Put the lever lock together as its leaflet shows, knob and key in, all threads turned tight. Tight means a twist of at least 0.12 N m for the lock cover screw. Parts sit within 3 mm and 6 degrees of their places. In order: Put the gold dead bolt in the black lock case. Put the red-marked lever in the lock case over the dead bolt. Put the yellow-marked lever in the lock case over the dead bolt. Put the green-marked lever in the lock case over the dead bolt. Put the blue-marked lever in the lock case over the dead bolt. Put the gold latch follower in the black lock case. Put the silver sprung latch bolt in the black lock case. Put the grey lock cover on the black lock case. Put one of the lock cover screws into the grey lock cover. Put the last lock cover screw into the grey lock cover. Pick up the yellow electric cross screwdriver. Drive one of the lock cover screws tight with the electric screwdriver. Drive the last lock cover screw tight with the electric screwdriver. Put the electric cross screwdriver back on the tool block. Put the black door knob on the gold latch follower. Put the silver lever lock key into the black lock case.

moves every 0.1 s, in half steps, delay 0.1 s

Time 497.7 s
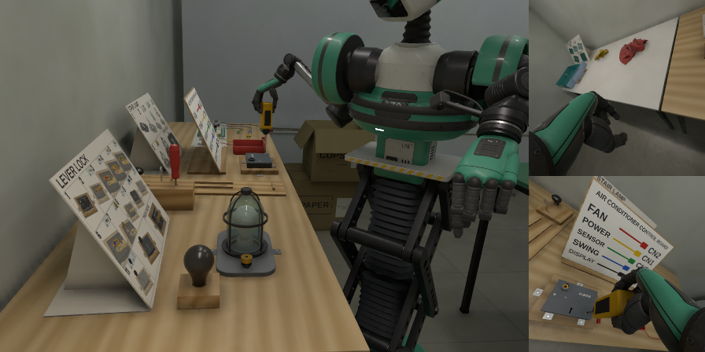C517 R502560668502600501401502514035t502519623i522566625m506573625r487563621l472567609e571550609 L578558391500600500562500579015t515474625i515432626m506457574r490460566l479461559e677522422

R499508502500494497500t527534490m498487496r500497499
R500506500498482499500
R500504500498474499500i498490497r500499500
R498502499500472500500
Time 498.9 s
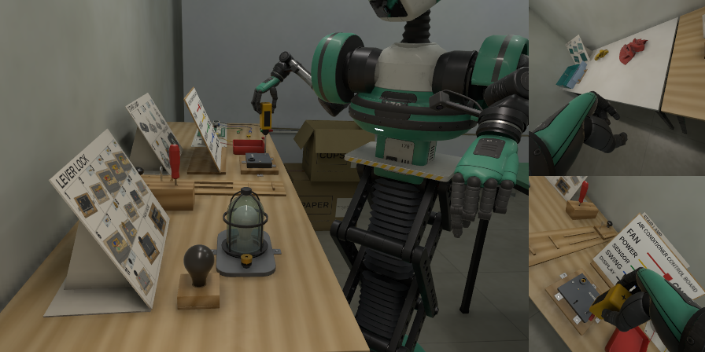C517 R502559668502600502410502457035t524521624i520572626m503570625r488561621l472567609e564541616 L577558392500600500562500579015t515474625i515432626m506457574r490460566l479461559e677522422

hold
Rt500528491r500501500
R500500500500500500500
R500500500500494500500t499528491
R500500500500490500500t498528492r500499500
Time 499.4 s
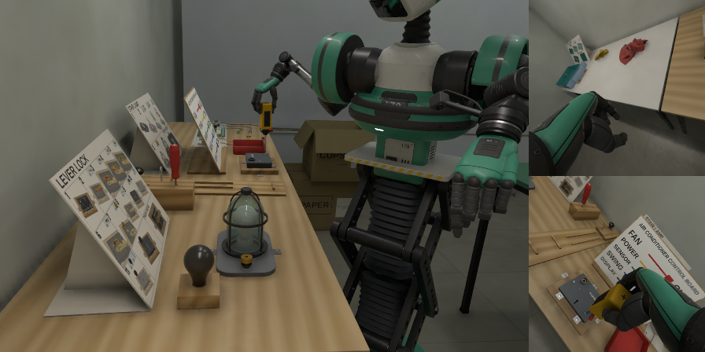C517 R502560667502600502410502456035t523521624i520572626m502570625r488562621l472567609e564541616 L577558391500600500562500579015t515474625i515432626m506457574r490460566l479461559e677522422

R500500500500492500500
Rt497528492m501492497
Rt496528491
hold
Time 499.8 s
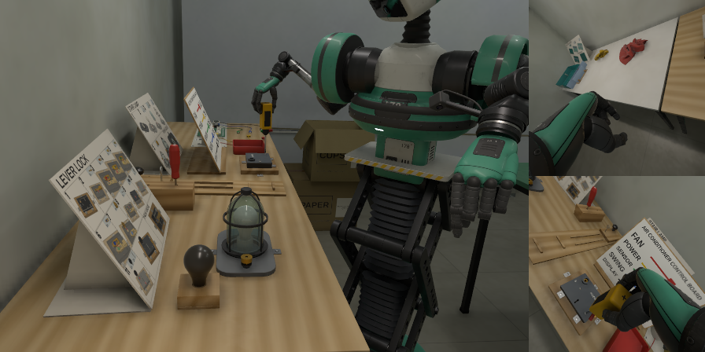C517 R502559667502600502413502452035t522521624i520572626m503570625r488562621l472567609e563540617 L577558392500600500562500579015t515474625i515432626m506457574r490460566l479461559e677522422

hold
R500496500t497529492i501481495m501491497r501500500
R500492500
R500486500t497529491
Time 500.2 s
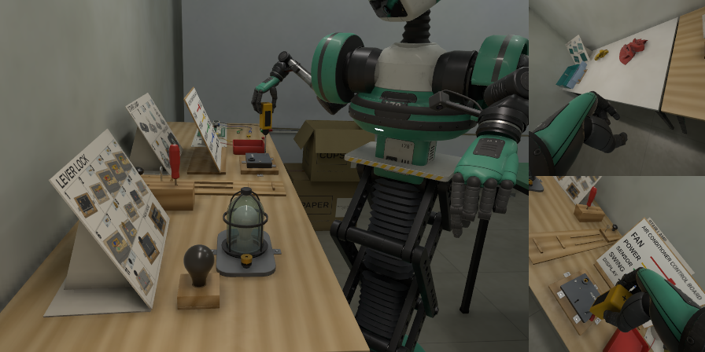C517 R502559668502600502412503452036t518520624i521571626m503571625r488563621l472567609e563539617 L577558392500600500562500579015t515474625i515432626m506457574r490460566l479461559e677522422

R500484500r500497499
hold
hold
hold
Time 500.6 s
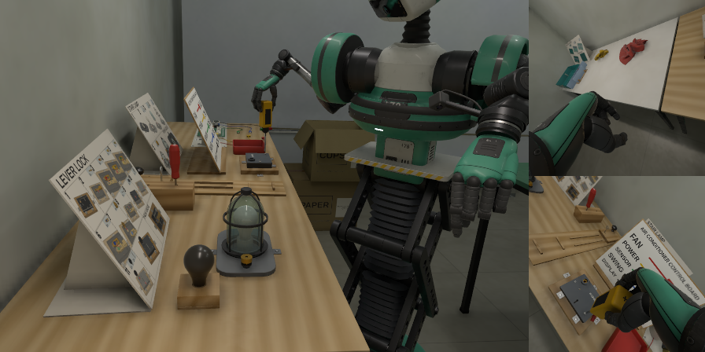C517 R502558668502600502413502452036t516520624i521571626m503572625r488563621l472567609e563539617 L577558392500600500562500579015t515474625i515432626m506457574r490460566l479461559e677522422

R490478486501498498500
R479462470503496495500
R465466453509488484500
R452480436515482476500
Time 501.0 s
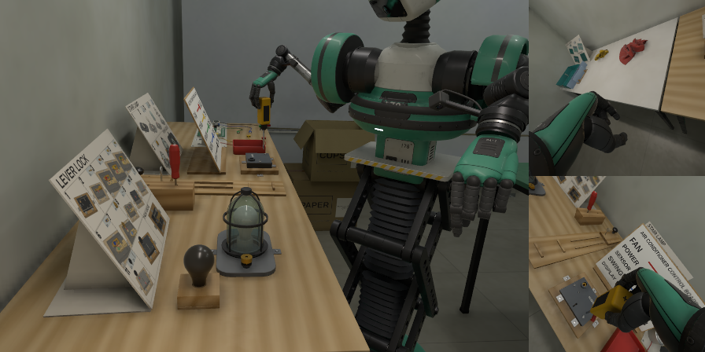C517 R498553662507600506415509448036t516520624i521571626m503572625r488562621l472567609e562537618 L577558392500600500562500579015t515474625i515432626m506457574r490460566l479461559e677522422

R441488418516480474500
R435492409513480478500
R433492408509478487500
R435492409503474495500
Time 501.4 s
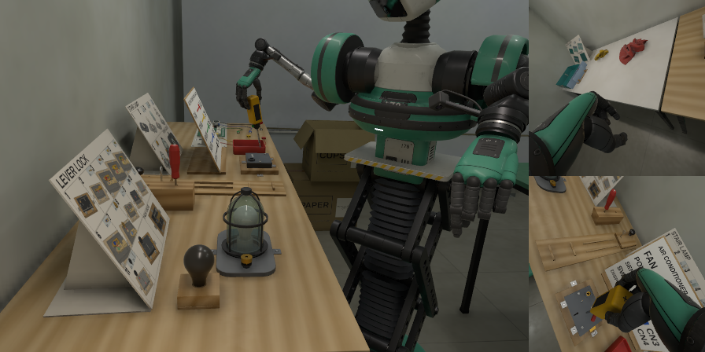C517 R486551644520596519427527438036t516520624i521571626m503572625r488562621l472567609e557537619 L577558392500600500562500579015t515474625i515432626m506457574r490460566l479461559e677522422

R436492407500474497500
R436492407498474499500
R434490406499476502500
R435490405499476502500
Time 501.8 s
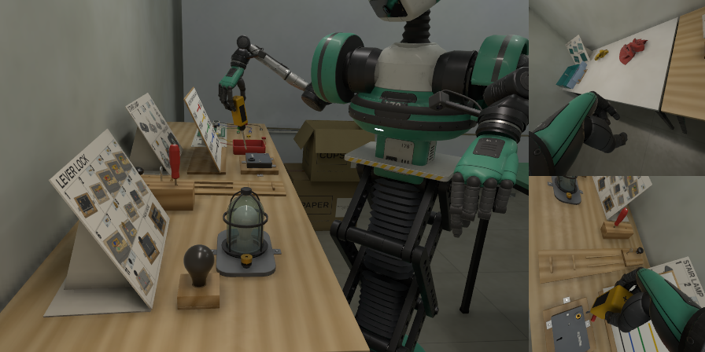C517 R473550624517596522440528425036t516520624i521571626m503572625r488562621l472567609e547537619 L577558392500600500562500579015t515474625i515432626m506457574r490460566l479461559e677522422

R435492405499476502500
R434492406499476502500
R436492407499476502500
R436492407500474500500
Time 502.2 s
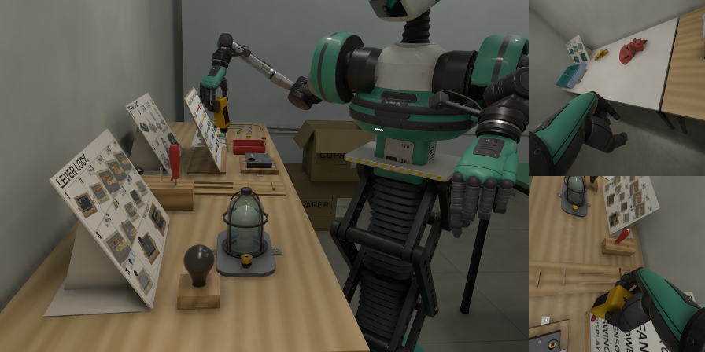C517 R461549606513596525453528417036t516520624i521571626m503572625r488562621l472567609e537537618 L577558392500600500562500579015t515474625i515432626m506457574r490460566l479461559e677522422

R436492407500474500500
R435490405499476502500
R437490406499476502500e431468480
R436492407499476502500e425462474
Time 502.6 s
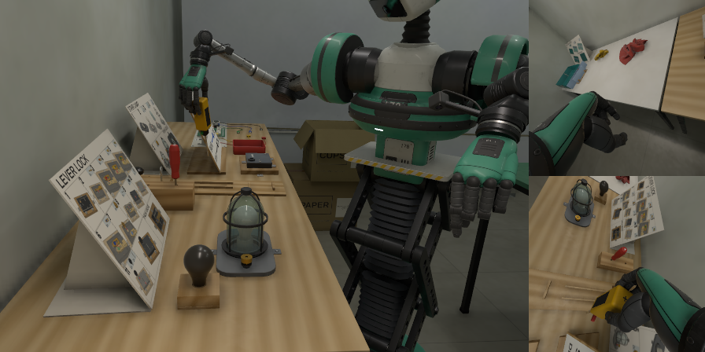C517 R447548586509596527469528409036t515520624i521571626m503572625r488562621l472567609e521533614 L577558392500600500562500579015t515474625i515432626m506457574r490460566l479461559e677522422

R436492407499476502500t500529491i499482495m501489496r500499499e422474461
R436492407497476500500
R436490410494474501500
R438490411489474502500r501497499
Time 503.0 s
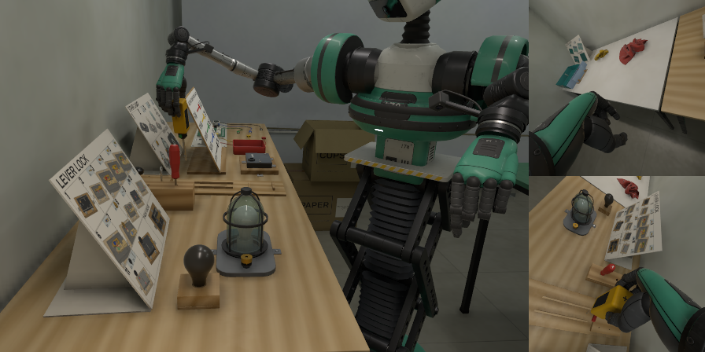C517 R432547564504596526489526404036t514520624i521571626m504572625r487563621l472567609e501523604 L577558392500600500562500579015t515474625i515432626m506457574r490460566l479461559e677522422

R440490415480478503500
R441492421472480505500
R449496434469480502500
R458502448472482502500
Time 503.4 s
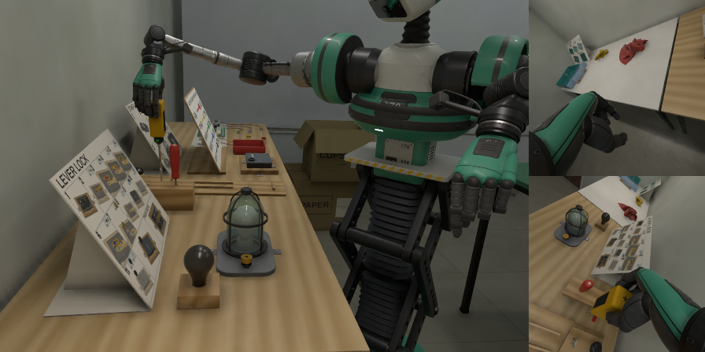C517 R420546546501600510505509401036t514520624i521571626m504572625r488562621l472567609e491514594 L577558391500600500562500579015t515474625i515432626m506457574r490460566l479461559e677522422

R473516466482490502500
R486524482
R495518494
hold
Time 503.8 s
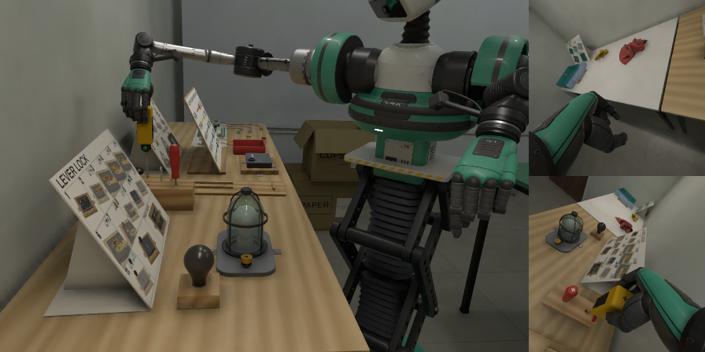C517 R416550540501600502509502400036t514520624i521571626m504572625r488562621l472567609e488511590 L577558391500600500562500579015t515474625i515432626m506457574r490460566l479461559e677522422

hold
hold
Rt502529491
R502498501
R503504495500504500500
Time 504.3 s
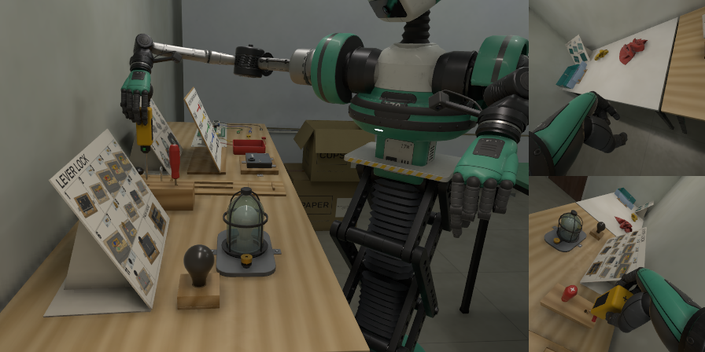C517 R416550540500600501509501400036t514520624i521571626m504572625r488562621l472567609e488511590 L577558392500600500562500579015t515474625i515432626m506457574r490460566l479461559e677522422

R508508489498506499500
R507506490
hold
hold
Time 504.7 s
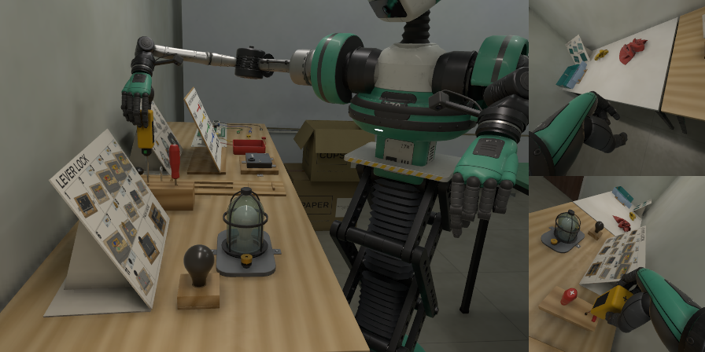C517 R417552539501600501506501400036t515520624i521571626m504572625r488562621l472567609e489512591 L577558392500600500562500579015t515474625i515432626m506457574r490460566l479461559e677522422

hold
Rt503529491
hold
hold
R500498503
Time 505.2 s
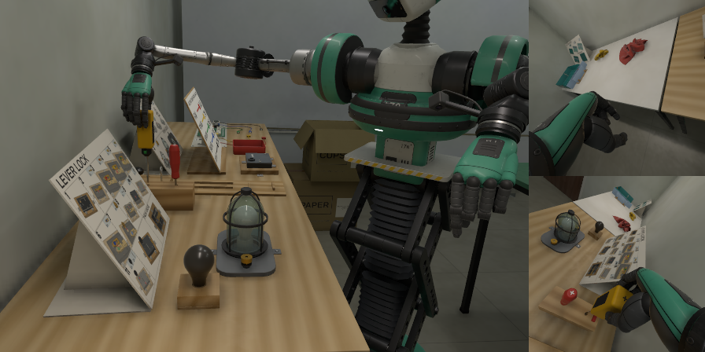C517 R417552539501600501506501400036t515520624i521571626m504572625r488562621l472567609e489512591 L577558392500600500562500579015t515474625i515432626m506457574r490460566l479461559e677522422

hold
hold
R501496498
hold
hold
